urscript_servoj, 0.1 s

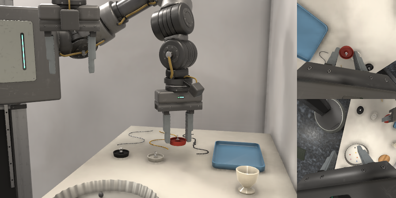R joints 131 -18 -110 71 -67 56 -160, 446 118 258, -15 4 -99, 30 96 0, 65. L joints -47 138 26 120 -48 12 135, 448 381 70, 0 0 -100, -34 -94 0, 44. Torso joints 637. Camera 1077 -74 298, -85 50 -17, 51 86 -1
servoj([2.2854, -0.3155, -1.9219, 1.2329, -1.1662, 0.9782, -2.7861]) # right
rq_move(104) # right
servoj([-0.8257, 2.4137, 0.4505, 2.0875, -0.8424, 0.2136, 2.3504]) # left
rq_move(154) # left
set_torso([0.637])

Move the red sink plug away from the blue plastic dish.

servoj([2.2499, -0.3194, -1.9146, 1.2202, -1.1376, 0.9715, -2.7044]) # right
servoj([-0.9410, 2.4913, 0.5961, 2.0341, -0.8713, 0.2136, 2.4362]) # left
rq_move(162) # left
